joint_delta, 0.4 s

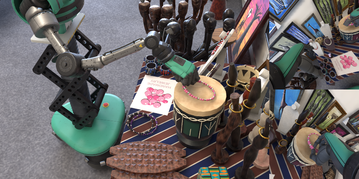R joints 48 38 -22 80 26 -72 27, 653 -374 287, 15 -4 -99, 95 -28 16, 0, tips 19 34 106, 19 55 108, 7 45 63, -10 43 56, -22 42 51. L joints 104 13 -76 91 64 -97 73, 494 -63 463, 0 0 -100, -100 0 0, 96, tips 15 12 123, 21 -106 124, 4 -106 125, -13 -107 122, -28 -104 102. Torso joints 320. Camera 652 -1139 1012, -18 69 -70, 98 20 -6

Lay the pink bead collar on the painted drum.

R479500502501492527506499t501512494i503488492r500499500l501499500
